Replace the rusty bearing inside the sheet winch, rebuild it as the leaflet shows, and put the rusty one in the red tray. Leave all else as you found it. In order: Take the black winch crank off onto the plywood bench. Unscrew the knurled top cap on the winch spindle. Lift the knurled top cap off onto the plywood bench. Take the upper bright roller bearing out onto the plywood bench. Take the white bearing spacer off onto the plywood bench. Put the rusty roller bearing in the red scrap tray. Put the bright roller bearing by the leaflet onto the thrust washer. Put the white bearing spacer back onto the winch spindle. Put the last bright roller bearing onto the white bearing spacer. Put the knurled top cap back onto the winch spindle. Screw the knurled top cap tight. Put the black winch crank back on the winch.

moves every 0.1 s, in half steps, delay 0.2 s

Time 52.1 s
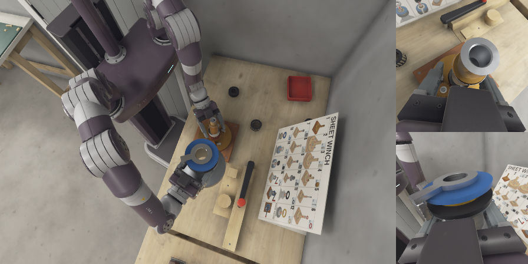C568 R488677299555507583584500445074e435616285 L496728338533571437412500453057e476618376

L498498503498500499490
L498498503500500500490
L498486503500500500490
L500468504
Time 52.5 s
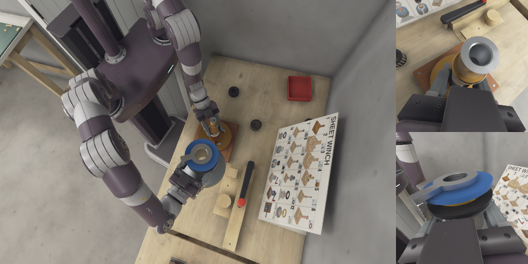C568 R488677299555507583584500445074e435616285 L496728339533571437412500453048e476618376

L500440504
L498414503
L499398502
L499394502
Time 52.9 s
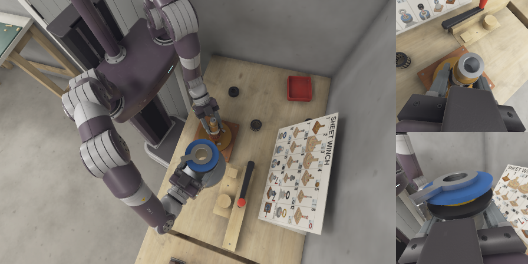C568 R488677299555507583584500445074e435616285 L496719339533571437412500453048e475612378

L503404507501498498500
L511424513502498497500
L527452528503494495500
L550478549504488493500
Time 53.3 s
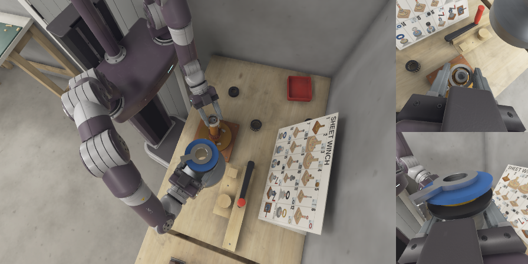C568 R488677299555507583584500445074e435616285 L496699339534570438412501453048e469593389

L563510561504482493500
L562542563502478497500
L557568560500474500500
L555580556497472501500
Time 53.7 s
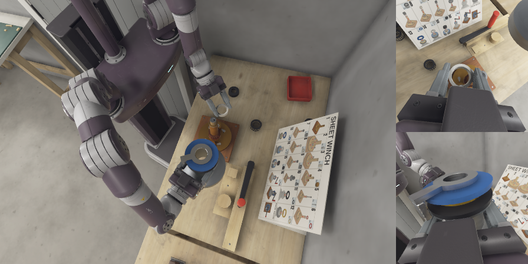C568 R488677299555507583584500445074e435616285 L507697349542571443416505445048e471588396

L553582555497472501500
L550582556497472501500
L549582558497472501500
L549584558497472501500
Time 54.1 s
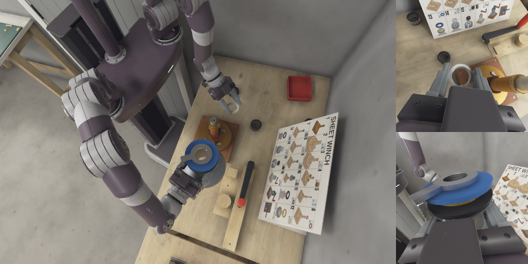C568 R488677299555507583584500445074e435616285 L520716361552571452430503429048e487607392

L545586553497476501500
L537592543497480501500
L524592531499486502500
L509588517
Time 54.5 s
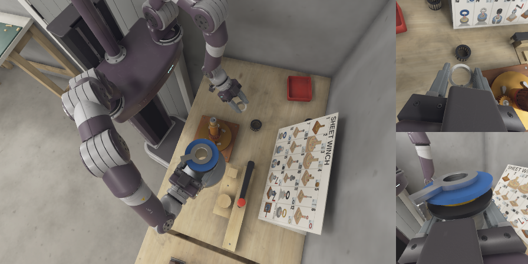C568 R488677299555507583584500445074e435615285 L529732370558570459442501419048e495620393

L499570509
L496548507
L495528504
hold
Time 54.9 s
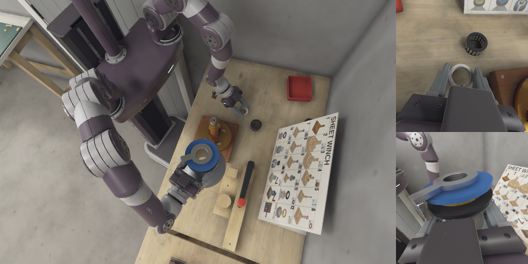C568 R488677299555507583584500445074e435615285 L532750373559570461445500416048e500639393

hold
hold
L501498503500500500524
hold
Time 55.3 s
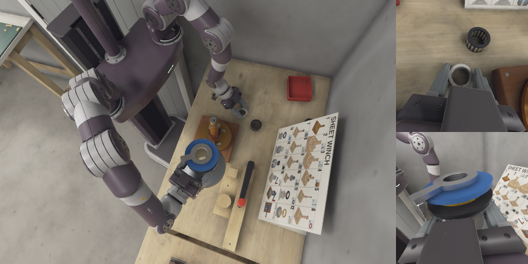C568 R488677299555507583584500445074e435616285 L531752373559571461445500416048e500643393

hold
L498498503
L494488506
L486470512
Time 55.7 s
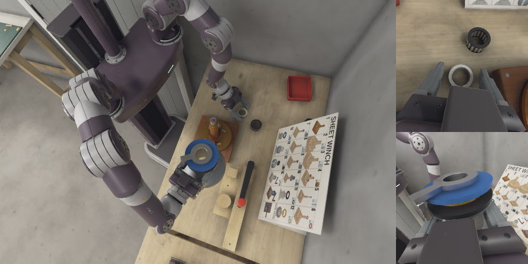C568 R488677299555507583584500445074e435616285 L531752373559571461445500416072e500642393

L470446510500502500500
L454426503500508500500
L439420485502516504504
L428430461504524505500
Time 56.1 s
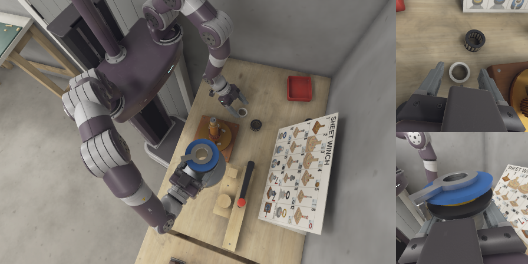C568 R488677299555507583584500445074e435616285 L527744374559571461444500417072e499637393

L418444446506532506500
L409456441507536509500
L405468445505538508500
L402482453506538506500
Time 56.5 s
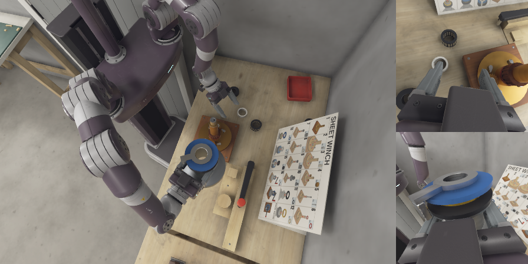C568 R488677299555507583584500445074e435616285 L511730365548575454430501429076e489620388

L416498457502534504503
L447510452497524501500
L478520447494516499500
L503524444490510497500
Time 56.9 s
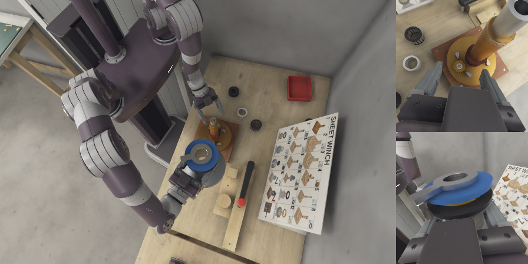C568 R488677299555507583584500445074e435616285 L494728354534577446415501448079e477614381

L516524446489506496500
L516520454489504496500
L510514468490502497500
hold
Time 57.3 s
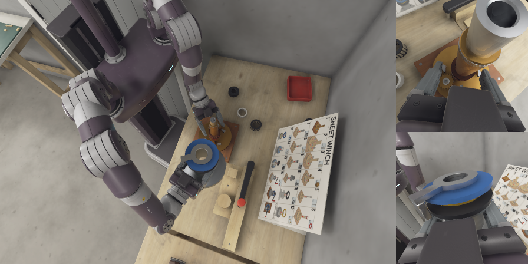C568 R488677299555507583584500445074e435616285 L495733342533573440412500453079e476621376

hold
hold
hold
L501498503500500500460
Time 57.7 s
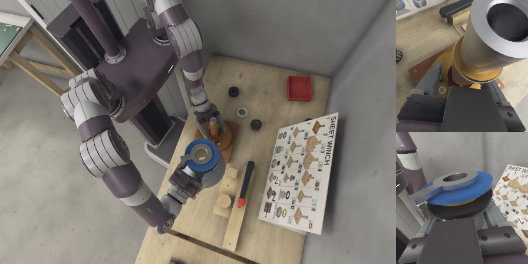C568 R488677299555507583584500445074e435615285 L496735339533571437412500453079e476625375

L499498502500500500460
L499498502500500500460
L498498503500500500460
L500498504500500500490
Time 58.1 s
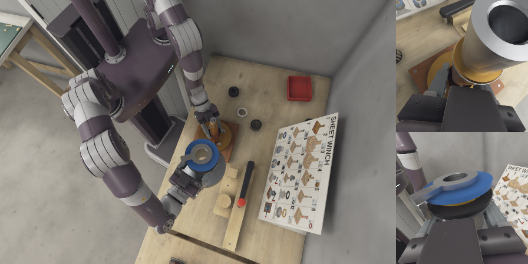C568 R488677299555507583584500445074e435616285 L496735338533571438412500453051e476625375

L500498504500500500490
L500486504498500499490
L498466503
L498438503
L499412502
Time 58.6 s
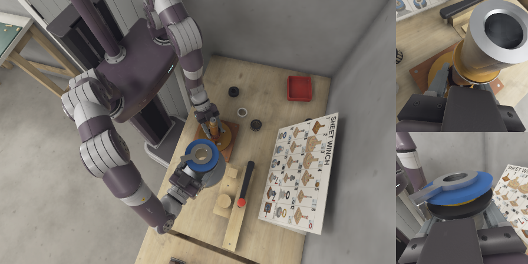C568 R488677299555507583584500445074e435616285 L496733339533571437412500453051e476624375

L499394502
L499388502
L501392503
L503402502
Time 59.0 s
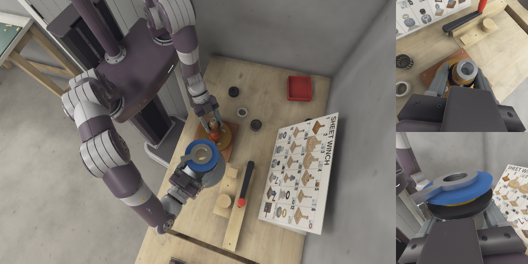C568 R488677299555507583584500445074e435616285 L496714339533570437412500453051e473608381

L515422509502496497500
L538450523504492493500
L563476538504488493500
L584498550506482494500
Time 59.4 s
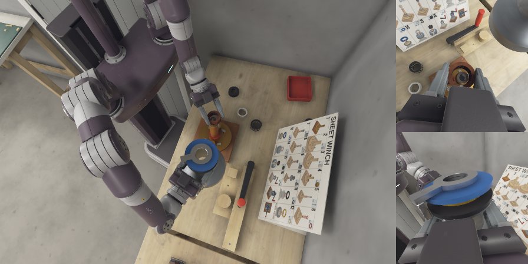C568 R488677299555507583584500445074e435616285 L498696340535571439412502452051e468590392

L596516558506474494500
L597528560503470495500
L595534559502470497500
L593538558501470498500
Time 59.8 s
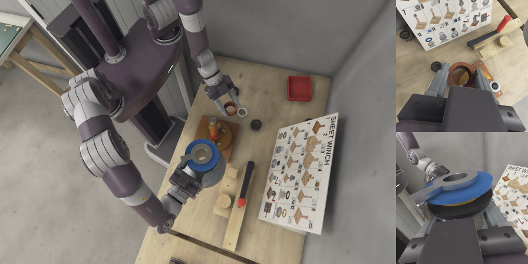C568 R488677299555507583584500445074e435616285 L516697350546571447420506440051e474589396

L592538560501470498500
L592538560501470498500
L592538560498472499500
L592538560498472499500
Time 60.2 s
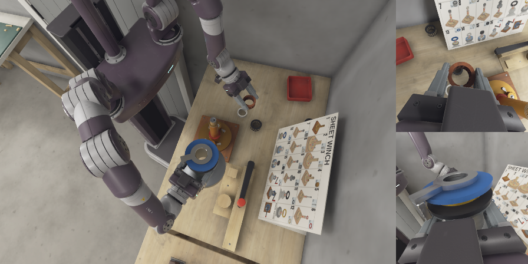C568 R488677299555507583584500445074e435616285 L536705362556572458434507425051e487596397

L592538560498472499500
L592538560498472499500
L591538559497474501500
L591536559496476500500
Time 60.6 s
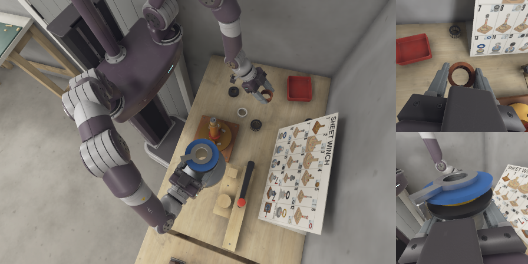C568 R488677299555507583584500445074e435615285 L556714373563571468450506414051e499606401

L591536559496476500500
L591538559496476500500
L589538558496476500500
L590538556495476501500
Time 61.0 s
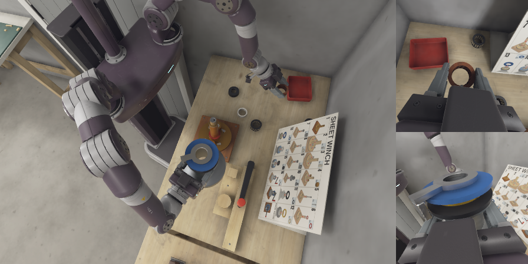C568 R488677299555507583584500445074e435615285 L575723385567571478465503406051e509616406

L586542554496480500500
L582548554498484499500
L567546547498488499500
L548540533501492498500
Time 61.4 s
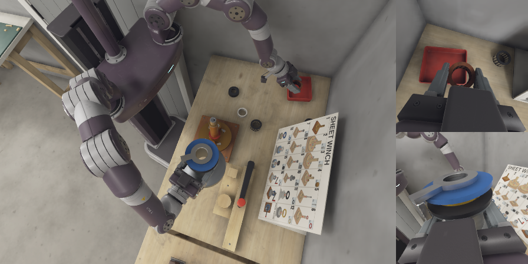C568 R488677299555507583584500445074e435615285 L594732396569571486480500402051e518630411

L527526521501496498500
hold
hold
hold
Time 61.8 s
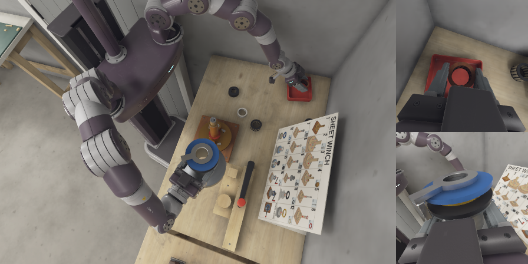C568 R489677299555507583584500445074e435615285 L604740402570571489484500401051e522643415

L498498503
L497504505
L496516511500498500500
L495528513
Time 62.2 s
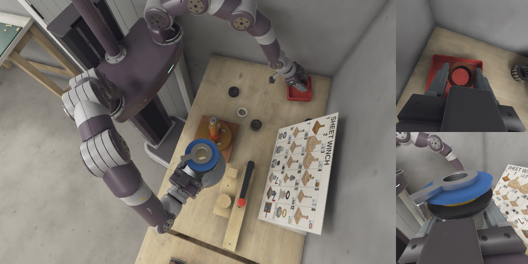C568 R488677299555507583584500445074e435615285 L604740402570571489485500401051e522643415

L494540510
L496542507
L495532504
L496518502
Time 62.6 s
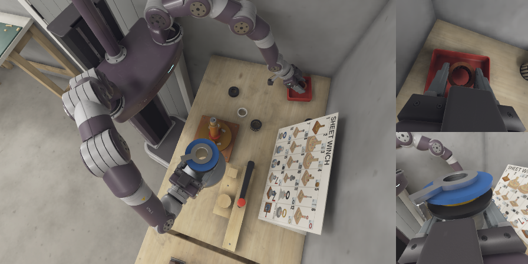C568 R488677299555507583584500445074e435615285 L603747404570571490485500401051e522649416

hold
L496500502
hold
hold
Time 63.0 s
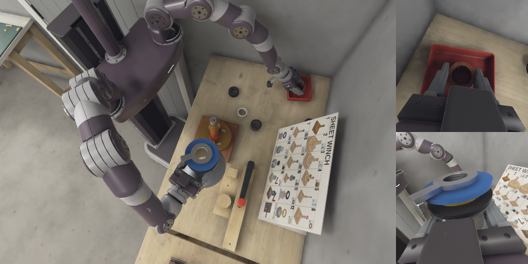C568 R488677299555507583584500445074e435615285 L603751404570571490486500401051e522654416

L499498502
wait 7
L498498503500500500510
L498498503500500500508
hold
hold
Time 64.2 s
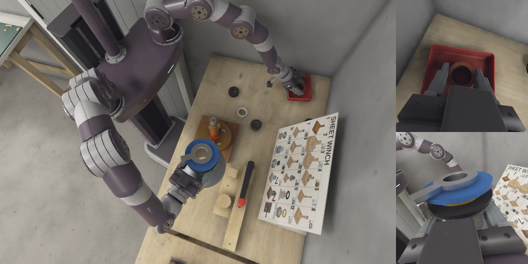C568 R488677299555507583584500445074e435615285 L603751404570571490485500401061e522654416

L497492501
L495474501
L492452498498500499500
L487436483496504500500
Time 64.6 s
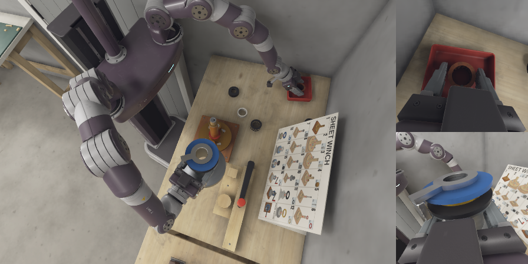C568 R488677299555507583584500445074e435615285 L603751404570571490485500401059e522653416

L484428460492508502500
L480436428487516506500
L480450404486524508504
L484470402492532505500
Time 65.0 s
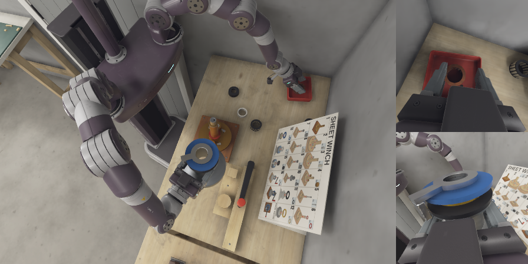C568 R488677299555507583584500445074e435615285 L601739400570570486483497402059e521641415

L491484410497534501504
L493496426501534498500
L495502439505534496504
L496504444506532494500
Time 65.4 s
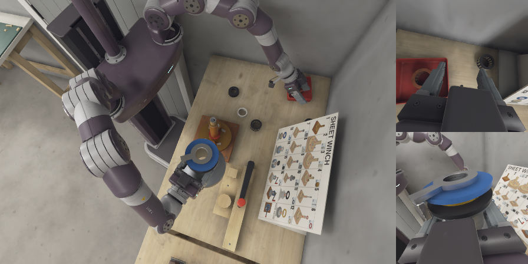C568 R488677299555507583584500445074e435615285 L599732380563571469463492407067e522635409

L498504445506530494503
L498504452503528495500
L498502461503524495500
L496500479502514497500
